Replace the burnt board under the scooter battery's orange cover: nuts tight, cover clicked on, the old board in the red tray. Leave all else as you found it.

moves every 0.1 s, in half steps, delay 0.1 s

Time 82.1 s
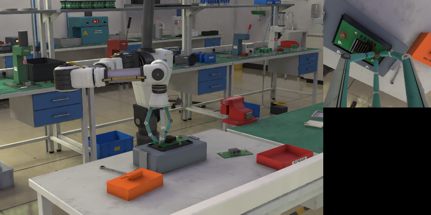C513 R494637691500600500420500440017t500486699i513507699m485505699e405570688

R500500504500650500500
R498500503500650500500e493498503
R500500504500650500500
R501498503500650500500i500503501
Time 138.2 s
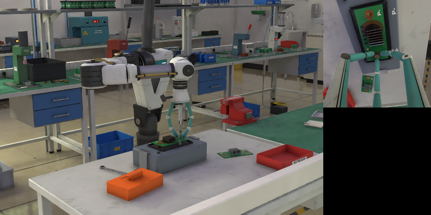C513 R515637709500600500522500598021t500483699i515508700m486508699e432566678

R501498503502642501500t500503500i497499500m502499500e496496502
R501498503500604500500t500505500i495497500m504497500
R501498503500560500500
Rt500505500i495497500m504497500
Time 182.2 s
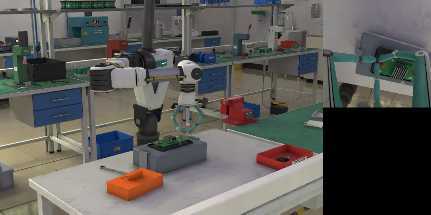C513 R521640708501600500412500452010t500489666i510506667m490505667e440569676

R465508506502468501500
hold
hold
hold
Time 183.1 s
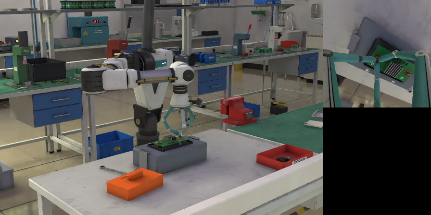C513 R515642709500600501423500436010t500489666i510506667m490505667e432570677

R500510504
R500510504
hold
hold
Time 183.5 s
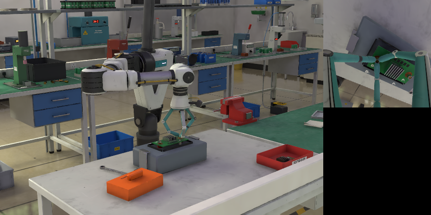C513 R515644709500600501423500436010t500489666i510506667m490505667e433571677

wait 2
Rt500501500i498499499m501499499
Rt500501500i499500500m500500501
Rt500499500i501501500m499501500
Rt500498500i502501500m498501500
Rt500497500i502501500
Rt500497500i502501500m497501500
Rt500497500i503502500m496502500
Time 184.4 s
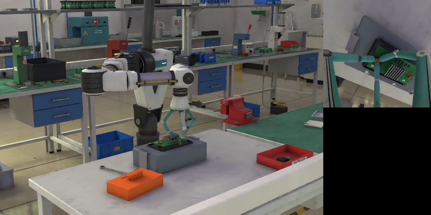C513 R515644709500600501423500436015t500486667i512507667m488506667e432571677

Rm497502500
Rt500498501
hold
R501488503
R501470503
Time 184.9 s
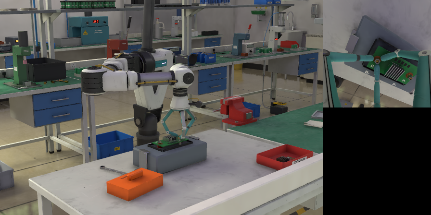C513 R515644709500600501423500436022t500483668i515509667m485508668e432571677

R501446503
R501424503
R501420503
R501428503e496472502
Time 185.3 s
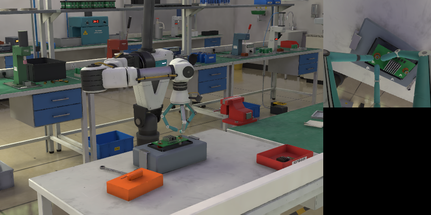C513 R515635709500600500423501436022t500483668i515509667m485508668e433568677

R501448503
R501468503
hold
hold
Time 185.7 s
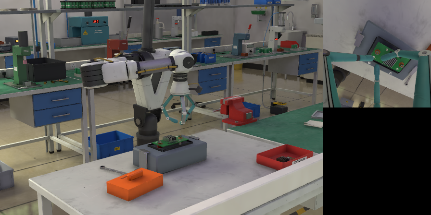C513 R515629709500600501423501436022t500483668i515509667m485508668e433565678

hold
hold
Rt500497504i503501504m498502504
Rt500480519i516509519m484510519
Rt500452530i541523531m459524531
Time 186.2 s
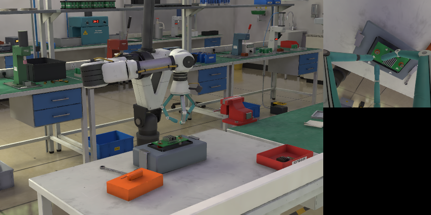C513 R515628709500600501423500436035t500476676i521512675m480512675e433565678

Rt500435525i551529526m449529526
Rt500448511i543525512m457525512
Rt500474501i528516501m472516501
Rt500490499
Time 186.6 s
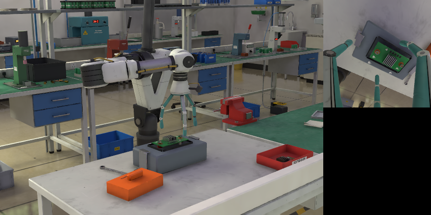C513 R515628709500600501423500436170t500407700i578545701m422545701e433565678

Rm495503499
hold
R500498504498488499500t500506500i495497500m505497500
R500498504498466499500t500512500i490495500m509495500
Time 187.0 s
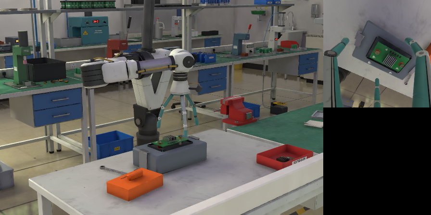C513 R515628709500600500424500436175t500405700i582547700m418547700e433565678

R501500503498438499500t500511499i491495499m509495499
R501500503499410502500t500511499i491495499m509495499
R501500503499388502500t500512500i491495500m509495500
R501500503500376500500t500513500i490494500m510494500e496504502
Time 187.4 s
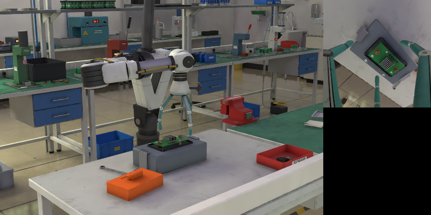C513 R515629709500600500448500414149t500420699i570541699m430541700e433566677

R499500502500370500500t500513500i490494500m510494500
R499500502500370500500t500512500i490494500m510494500
R501500503500368500500t500513500i490494500m510494500
R501502503500368500500t500513500i489494500m510494500
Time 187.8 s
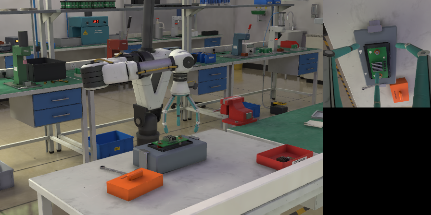C513 R515629709500600500524500403114t500439699i556532700m444532700e433567677

R501500503500370500500t500512500i490494500m510494500e490506501
R500500504500374500500t500512500i490494500m510494500
R500500504498388499500t500512500i490494500m510494500
R501500503498408499500t500512500i489494500m510494500
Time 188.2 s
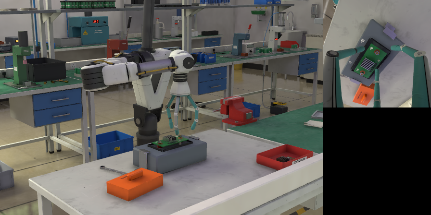C513 R515629709500600500575500434087t500453699i544525699m455525700e433567677

R501500503498436499500t500512500i489494500m511494500
R499498502499462502500t500512500i489494500m511494500
Rt500512500i490494500m511494500
Rt500512500i489494500m511494500
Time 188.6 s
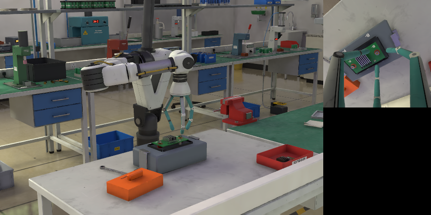C513 R515630709500600500594500465051t500471699i529517700m471517700e433568677

Rt500512500i489494500m511494500
Rt500505500i489494500m511494500
Rt500504500i496497500m505497500
Rt500501500i496498500m504497500
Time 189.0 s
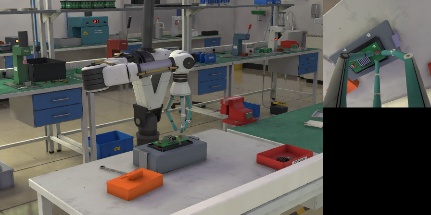C513 R515630709500600500594500466025t500482699i517510700m483510700e434568677

Rt500505499i495497498m504497498
R501506503t500501499i498499499m502499499
R501522503t500499500i499500500m501500500
R501536503500502500500t500498501i501501501m499501501
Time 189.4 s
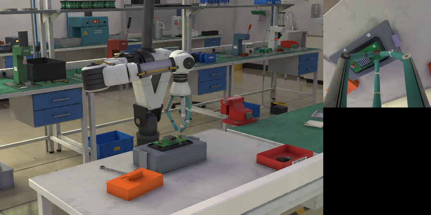C513 R515631709500600500594500466020t500484699i514508699m486508699e434569677

R500540504
R500532504e487510501
Re487504501
R501508503
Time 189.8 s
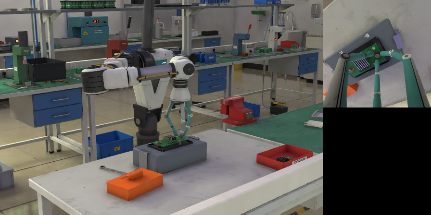C513 R515636709500600500594500465021t500483700i515509699m485509699e433570677

hold
Rt500505500i496498500m504498500
hold
Rt500505500i496498500m504498500
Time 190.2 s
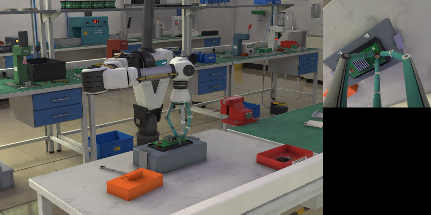C513 R515637709500600500594500465016t500486700i513508699m487508699e433570677

Rt500505500i496497500m504498500
R500498504500526500500t500501500m504498500
R501498503500568500500i501500500m500499500
R501498503500610500500t500505498i495497498m505497498
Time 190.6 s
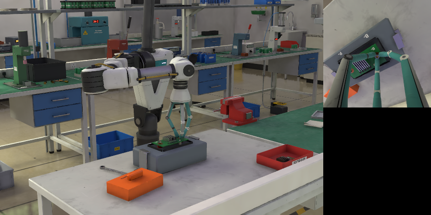C513 R515637709500600500589500454011t500488700i510506700m490506700e433570677

R501498503500636500500t500508497i493496497m507495497e492496502
R501498503498646499500t500506498i494498498m505496498
R501496503498648499500i494498498
R501498503498648499500i493497498m505496498
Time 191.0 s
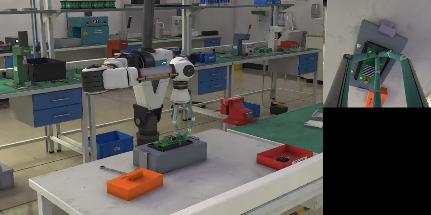C513 R515637709500600500544500410010t500489699i510506699m491506699e433570677

R501496503501650498500t500506498m506495497e491496503
R501498503501650498500
R501496503500650500500
R501496503500650500500i493497497
